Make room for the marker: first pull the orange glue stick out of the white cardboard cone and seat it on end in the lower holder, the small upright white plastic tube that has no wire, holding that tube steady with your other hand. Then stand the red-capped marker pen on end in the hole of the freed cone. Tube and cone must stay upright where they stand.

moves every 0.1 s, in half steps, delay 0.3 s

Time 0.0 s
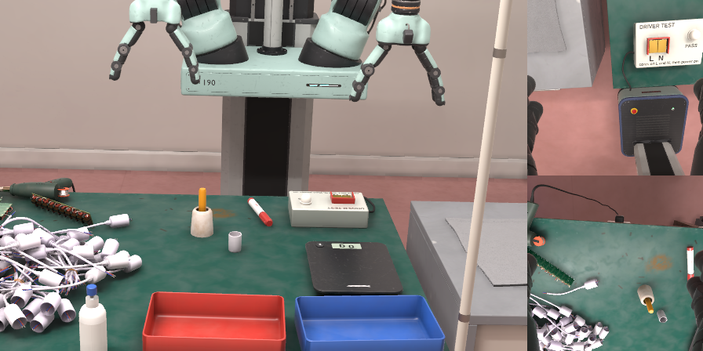C520 R442622736500600500600500504152t500408677i515590678m485590678e426512813 L576623713500600500400500495152t500592677i515409678m485409678e586526797

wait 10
R501502496500502500500t500504500i500497500m500497500 L493504496497502500500t500496500i500504500m500504500
R506506492499504499500t500507500i500493500m500493500 L485508493494506500500t500493500i500508500m500508500
R511512480497506500500t500509500i500490500m500490500 L469516486489512500500t500490500i500510500m500510500
R516516473497510500500t500510500i500490500m500490500 L456524478483518500500t500490500i500510500m500510500
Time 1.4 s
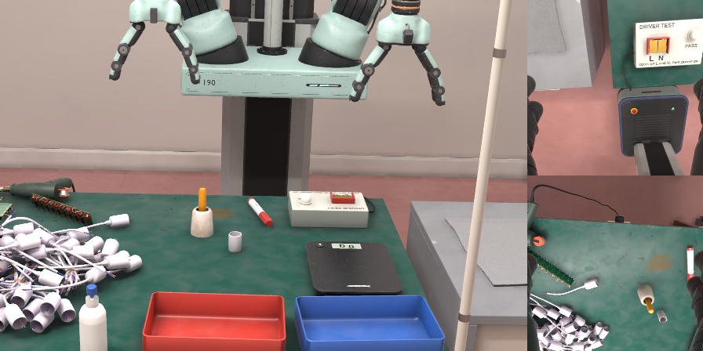C520 R442622736500600500600500504152t500408677i515590678m485590678e426512813 L576623713500600500400500496152t500592677i515410678m485410678e586526797

R522522462496514499500t500509500i500490500m500490500 L442534470477522503500t500491500i500510500m500510500
R526526452493516499500t500507499i500490499m500490499 L434538464473526504500t500493500i500510500m500510500
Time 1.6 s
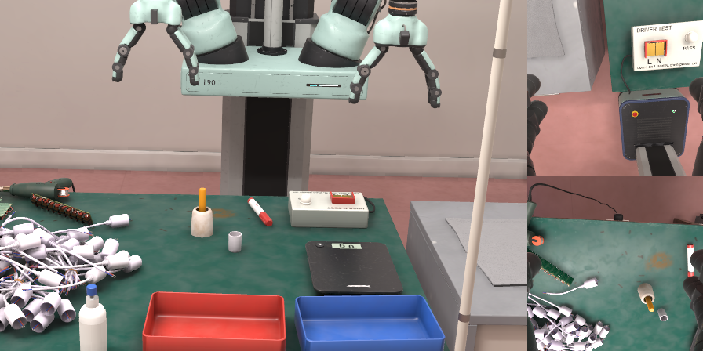C520 R443623734500600499600500502148t500414677i515584679m485584679e427513813 L574624712500600497400500499148t500586677i515416678m485416678e586526797

R530530448492518497500t500506499i500490499m500490499 L432540463472528505500t500494500i500510500m500510500
R533530445492520497500t500506500i500490500m500490500 L432540463472528505500t500494500i500511500m500511500
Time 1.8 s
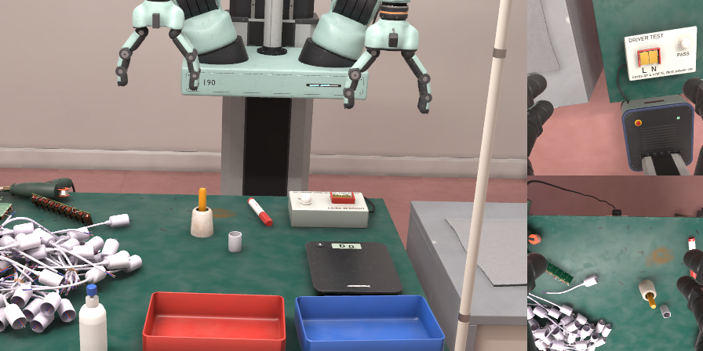C520 R445625731500600498600500498134t500420677i515578679m485578679e428514810 L569627709500600490400500506134t500579677i515423678m485423678e585525797

R533530445492520497500t500507500i500490500m500490500 L432542463472528508500t500493500i500511500m500511500
R533532445492518497500t500508500i500489500m500489500 L431542461472528511500t500493500i500511500m500511500
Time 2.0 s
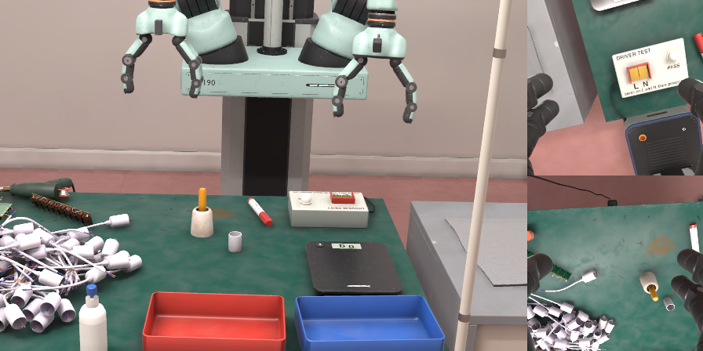C520 R447627727501600497600499493126t500424677i515572678m485572678e430516806 L563631706498599483401500513126t500576677i515427678m485427678e584526796

R532532444492518497500t500508500i500489500m500489500 L432542463472528511500t500492500i500511500m500511500
R533532442492520497500t500509500i500489500m500489500 L431540461473528512500t500492500i500511500m500511500
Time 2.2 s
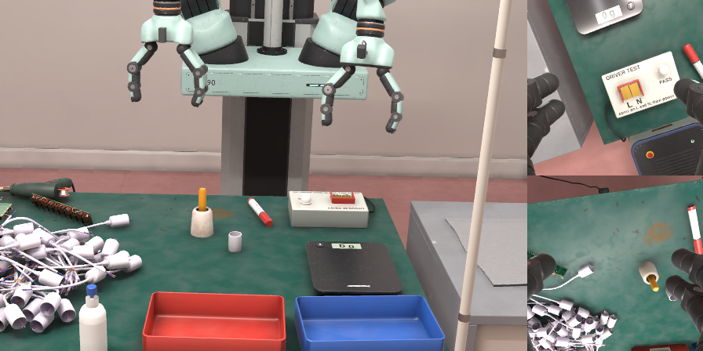C520 R452631720501600493599497484113t500429677i515565678m485565678e432518801 L554636700493596472404500526113t500571677i515436678m485436678e583527795

R532530444490520496500t500509500i500489497m500489497 L432542460473528515500t500491500i500511500m500511500
R532532444490520496500t500509500i500488492m500488492 L435542460473528515500t500491500i500511500m500511500
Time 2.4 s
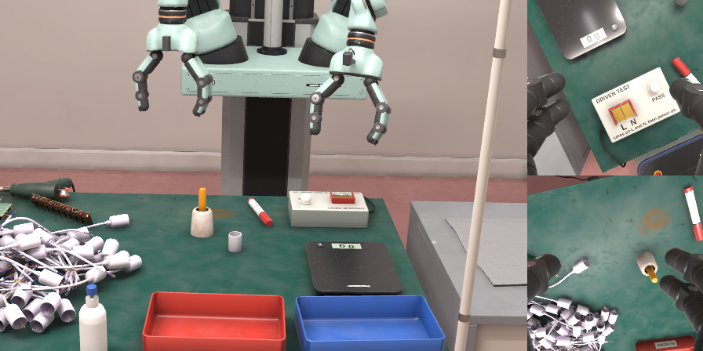C520 R455635714502600491597496477101t500434677i515558678m485558678e435521797 L546641696486592464407500536102t500566677i515442678m485442678e583529793

R533532445492520494500t500509500i500489488m500489488 L435542460474528517500t500491500i500505500m500505500
R532532447492518494500t500509500i500490486m500490486 L434542458476530518500t500491500i500505500m500505500
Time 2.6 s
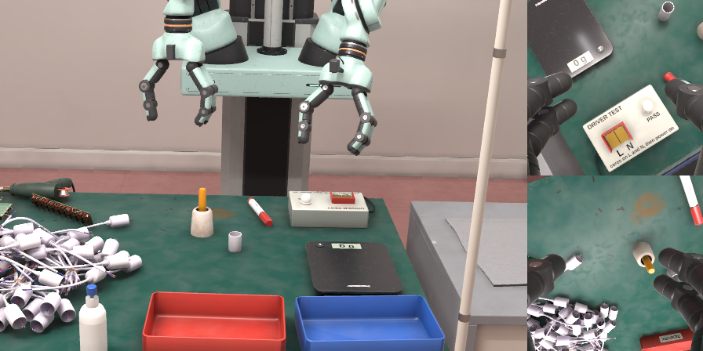C520 R458637709502599489596495472093t500438677i515553678m485553678e438525792 L540644693480589459410500544093t500563677i515448678m485448678e583533790

R530534448493518496500t500509495i500490490m500490490 L434544458477530520500t500491500i500504500m500504500
R529536452493518496500t500510490i500490495m500490495 L435544460477528522500t500490500
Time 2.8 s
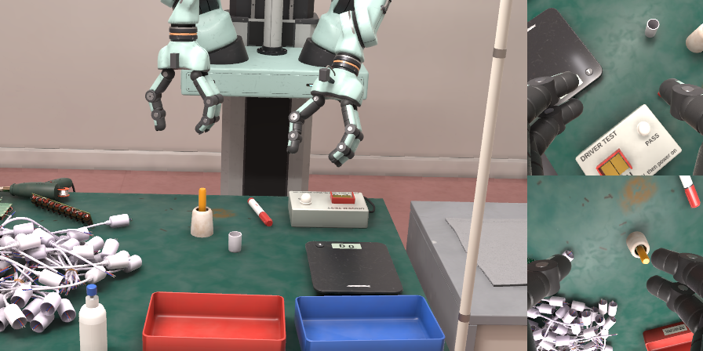C520 R462642701503599485593492463075t500445677i515542672m485542672e440528788 L531649687469582452417500555077t500556677i515456678m485456678e585538786

R523536461493514496500t500510485i500491498m500491498 L441540460479526521500t500497499i500503499m500503499
R517536469494512497500t500510487 L447538463483524520500t500490498i500509498m500509498
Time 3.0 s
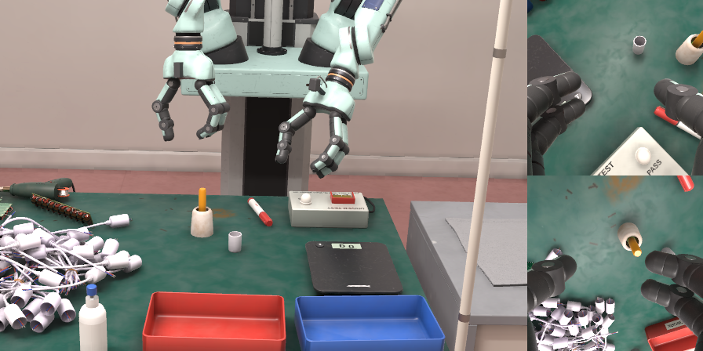C520 R466645695504598482590489457062t500451676i515535663m485535663e443532784 L524654682459576450423500564070t500550677i515457678m485457678e589547781

R513538476494512497500t500510492 L449538466484520518500t500497500i500501500m500501500e530642479
R511542480496510496500t500508497 L454542467487518518500t500494499i500503500m500503500e509640483
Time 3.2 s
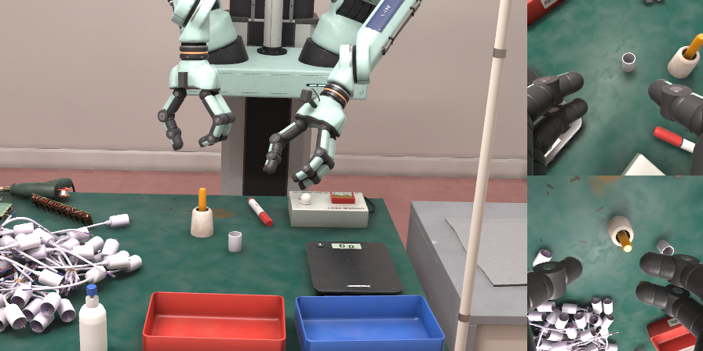C520 R469649690504598480586487452049t500458669i515530661m485530661e446537780 L516658678448569449430500571062t500544677i515460678m485459678e595560776

R509544486497508497500t500506499 L456542470489518517500t500502501i500496501m500496501e493630490
R506544489499506499500t500494503 L462546473490514515500
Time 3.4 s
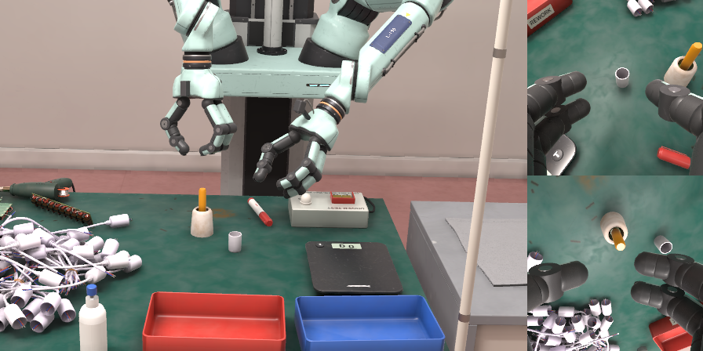C520 R470652688504598479585486449041t500463662i515526660m485526660e448540777 L511661675442564450435500576058t500543676i515462677m485462677e599575773

R506542492499506499500t500503500 L466544477490512513500
R501540496499504499500 L470546481493510510500t500501500
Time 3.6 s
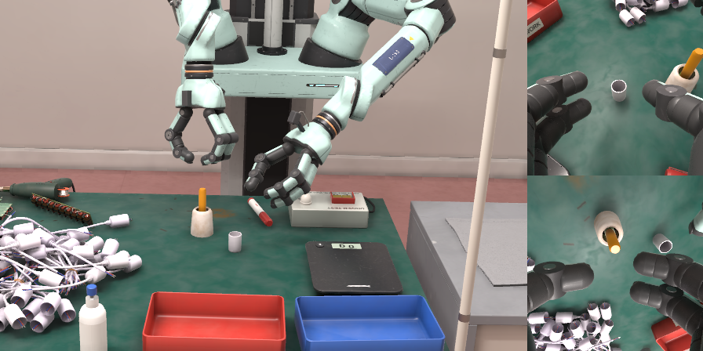C520 R472657686504597477582484446034t500469659i515525660m485525660e450543775 L506665672435558452441500580053t500539676i515463678m485463678e600589771

R499532499499502499500 L476538484496506507500
R499520501499502499500 L483528491497502506500
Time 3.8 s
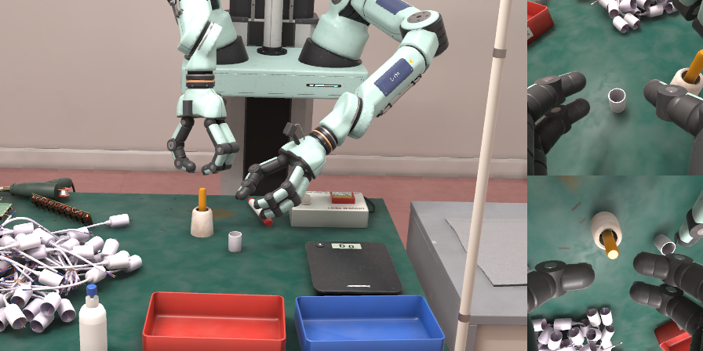C520 R473663684504597477581483443035t500468660i515525660m485525660e451547773 L500671668428552454446500584057t500541677i515461678m485461678e598602770

R501510501 L492514497
L499506499
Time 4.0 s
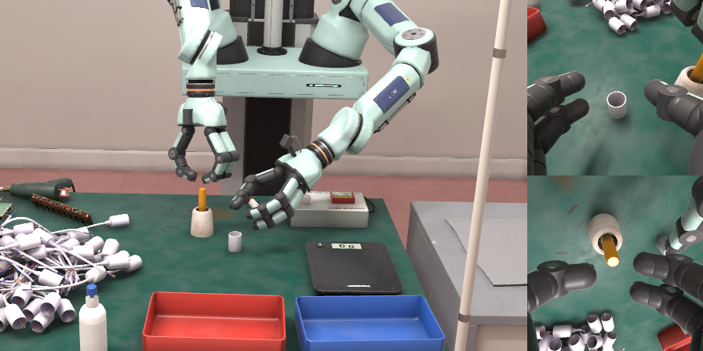C520 R473666684504597477580482442031t500471659i515525660m485525660e452549772 L498674666425549455449500586058t500541677i515461678m485461678e594612770

L500500497500500500500
hold
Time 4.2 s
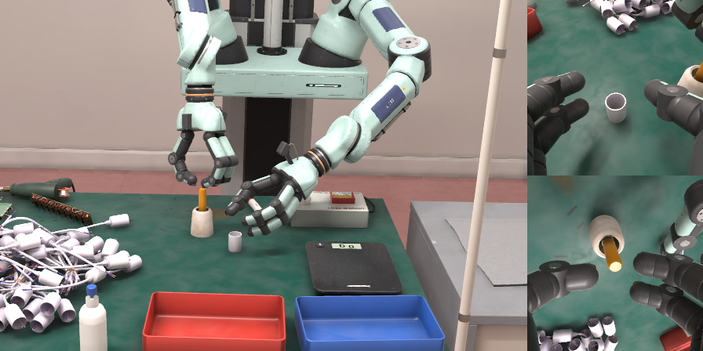C520 R473669684505597476579482442029t500473659i515525660m485525660e451551771 L496678665424547456450500587058t500541677i515461678m485461678e591617770

hold
R500508500t500503500i500497500m500497500 L497512500t500496500i500504500m500504500
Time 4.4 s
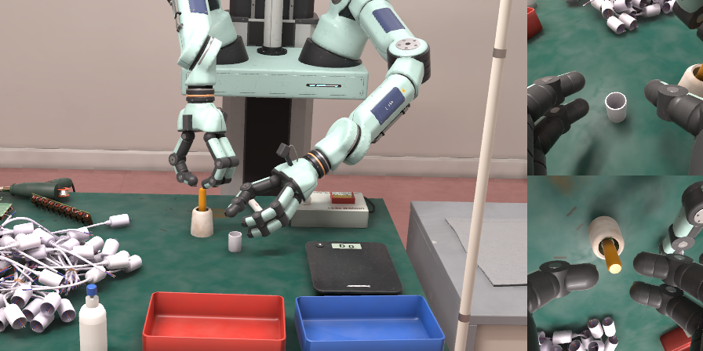C520 R473669684505597476579482442029t500473659i515525660m485525660e452551771 L496678665424547456450500587058t500541677i515461678m485461678e590618770

R500518500t500504500i500495500m500495500 L496526499t500495500i500505500m500505500
R500526500t500504500i500495500m500495500 L492536497t500495500i500505500m500505500
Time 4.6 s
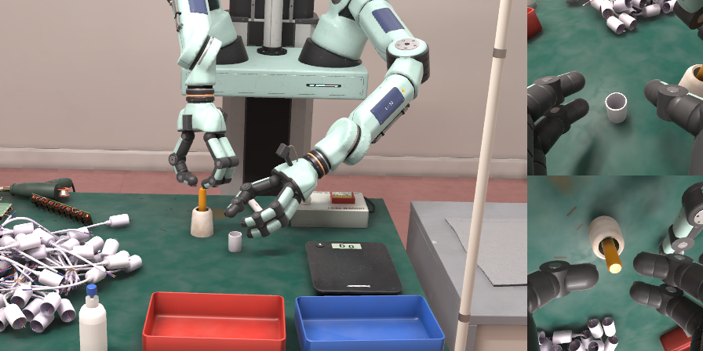C520 R473669684505597476579482442029t500473659i515525660m485525660e452551771 L496678665423547456450500587058t500541677i515461678m485461678e590618770

R500528500t500503500i500495500m500495500 L492538494t500495500i500505500m500505500
R499526501t500503500i500495500m500495500 L493534496t500495500i500505500m500505500
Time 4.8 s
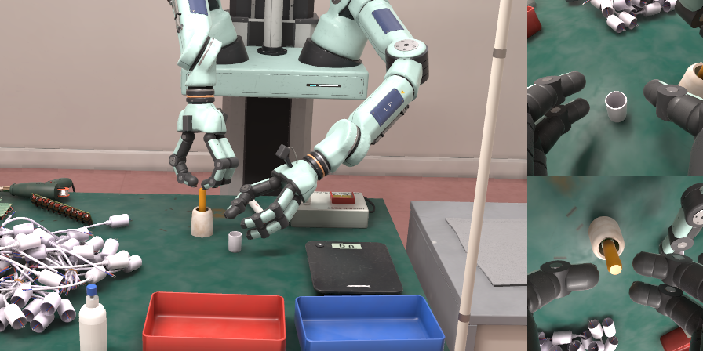C520 R473670684505597476579482442026t500475659i515524660m485524660e452551771 L495680665424547456450500587054t500539677i515462678m485462678e589619770

R499520501t500503500i500495500m500495500 L494526497t500494500i500505500m500505500
R500510500t500504500i500495500m500495500 L497514497t500495500i500505500m500505500
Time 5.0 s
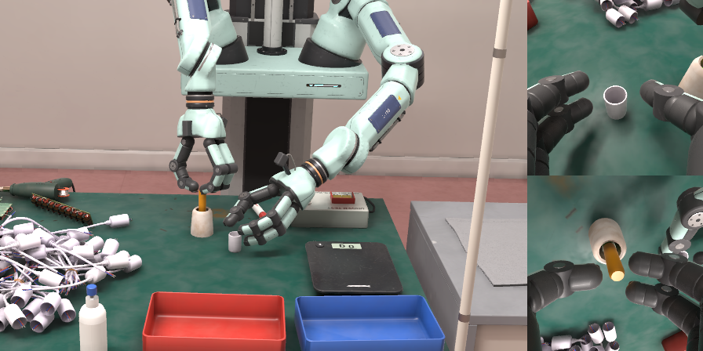C520 R473673684505597476579482442021t500477659i515521660m485521660e452553770 L494684664423547456450500587048t500536677i515465678m485465678e587622770

Rt500504500i500495500m500495500 Lt500495500i500505500m500505500
Rt500504500i500495500m500495500 Lt500495500i500505500m500505500
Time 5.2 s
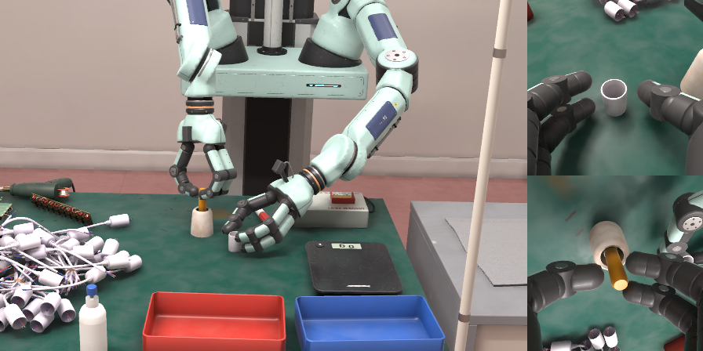C520 R472676684505597476579482442016t500479659i515518660m485518660e452554769 L494688664423547456450500587042t500533677i515469678m485469678e584625770

Rt500504500i500495500m500495500 Lt500495500i500505500m500505500
Rt500504500i500495500m500495500 Lt500495500i500505500m500505500
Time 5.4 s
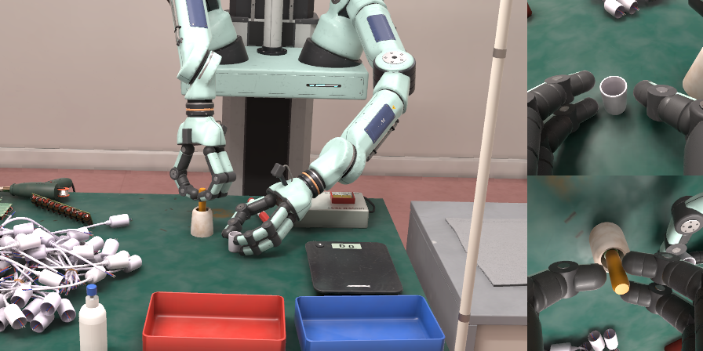C520 R473677684505597476579482442011t500481659i515515660m485515660e452555769 L493689664423547456450500587036t500530677i515471678m485471678e582627770

Rt500500499i500499500m500500499 Lt500495500i500505500m500505500
Rt500501498i500499499m500499499 Lt500495500i500505500m500505500
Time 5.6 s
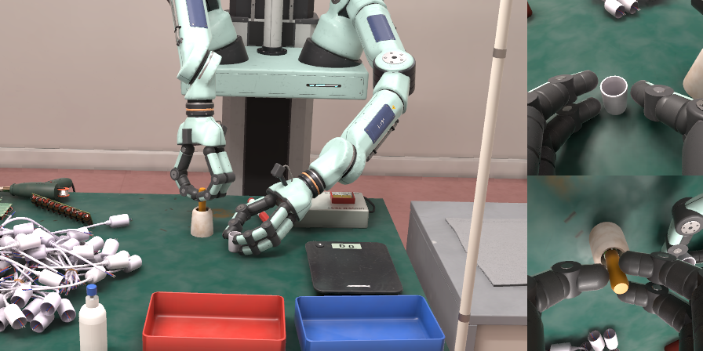C520 R473677684505597476579482442006t500483659i515512660m485512660e452555769 L493689664423547456450500587030t500527677i515474678m485474678e582627770

Rt500502497i500499498m500498498 Lt500498499i500501499m500501499
R500498500t500504498i500497498m500497499 Lt500495498i500503499m500503499
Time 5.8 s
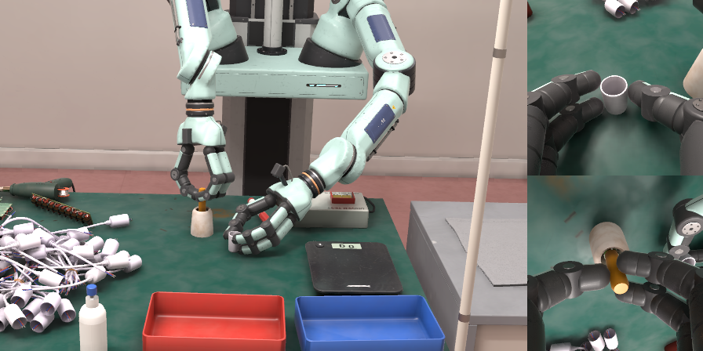C520 R473677684505597476579482442003t500484660i515510661m485510661e452555769 L493689664423547456450500587024t500524677i515477678m485477678e582627770

R500486500 Lm500504498
R500472500 Lt500494498i500504499
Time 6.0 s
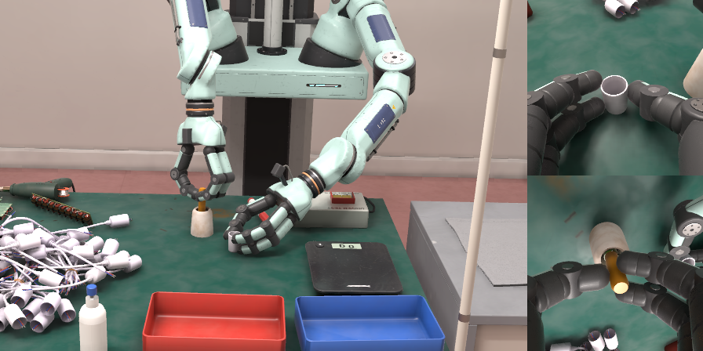C520 R473677684505597476579482442004t500484659i515510660m485511660e452555769 L493689664424547456450500587023t500523677i515478679m485478679e582627770

R500448500
R503432497
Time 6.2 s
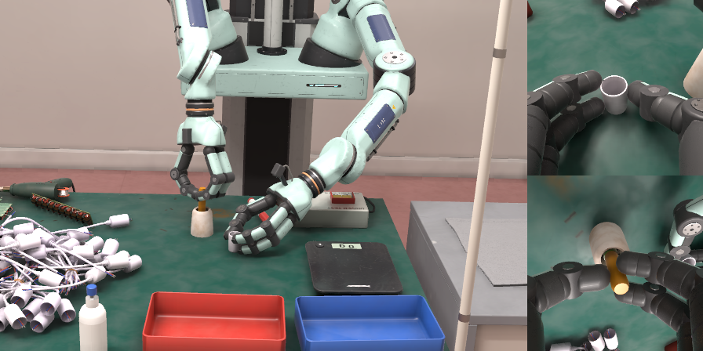C520 R473676684505597476579482442003t500485658i515510660m485510660e452555769 L493689664424547456450500587022t500523677i515478678m485478678e582627770

R519434482503500500500
R534448461
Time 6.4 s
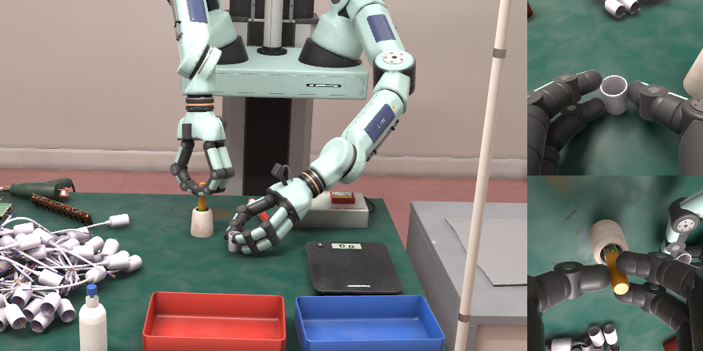C520 R473673684505597476579482442002t500485658i515510660m485510660e452553769 L493689664424547456450500587022t500523677i515478678m485478678e582627770

R544474448503500500500
R547492445503500500500
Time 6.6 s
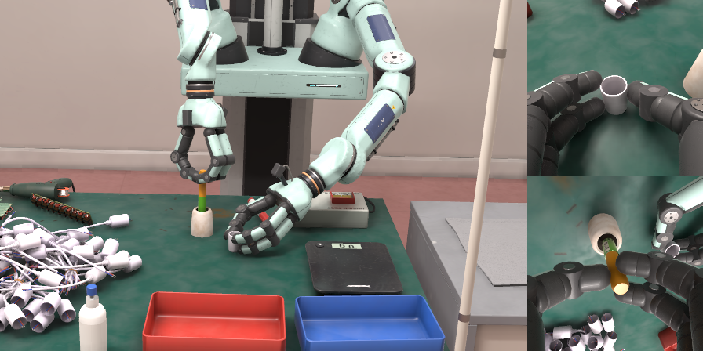C520 R473667683505597476579481442002t500485658i515510660m485510660e451549772 L493689664423547456450500587022t500522677i515478678m485478678e582627770

R547500445503500500500
R540506452501500499500
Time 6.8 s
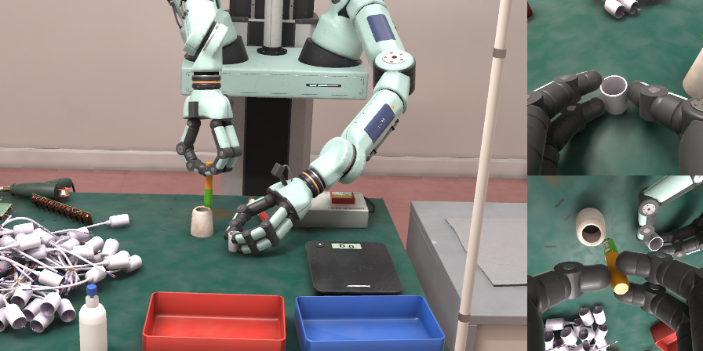C520 R476661680505597477579482441002t500485658i515510660m485510660e454550771 L493689664424547456450500587022t500522677i515478678m485478678e582627770

R530512462501500499500
R526514466
